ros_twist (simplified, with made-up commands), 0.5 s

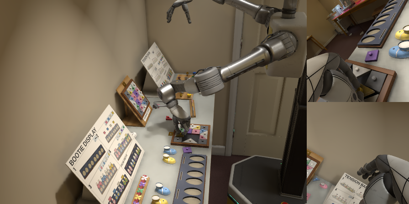R 625 -11 518, 5 0 -100, 100 0 5, 104, tips 9 -10 133, 25 112 135, 7 113 135, -11 113 131. L 513 397 28, -5 2 -100, 89 -45 -6, 0, tips 18 -40 123, 19 -64 123, 7 -47 75, -11 -44 67. Camera 195 1583 880, 32 -82 -47, -94 -33 -6

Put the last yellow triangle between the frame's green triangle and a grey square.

right_twist: {linear: {x: 0.000, y: 0.001, z: 0.000}, angular: {x: 0.00, y: 0.00, z: 0.00}}
right_gripper: {position: 0.104}
right_thumb: {thumb_x: 0.000, thumb_y: 0.000, thumb_z: 0.000}
right_index: {index_x: 0.000, index_y: 0.000, index_z: 0.000}
right_middle: {middle_x: 0.000, middle_y: 0.000, middle_z: 0.000}
right_ring: {ring_x: 0.000, ring_y: 0.000, ring_z: 0.000}
left_twist: {linear: {x: 0.009, y: 0.004, z: -0.018}, angular: {x: 0.00, y: 0.00, z: 0.00}}
left_gripper: {position: 0.000}
left_thumb: {thumb_x: 0.000, thumb_y: 0.000, thumb_z: 0.000}
left_index: {index_x: 0.000, index_y: 0.000, index_z: 0.000}
left_middle: {middle_x: 0.000, middle_y: 0.000, middle_z: 0.000}
left_ring: {ring_x: 0.000, ring_y: 0.000, ring_z: 0.000}
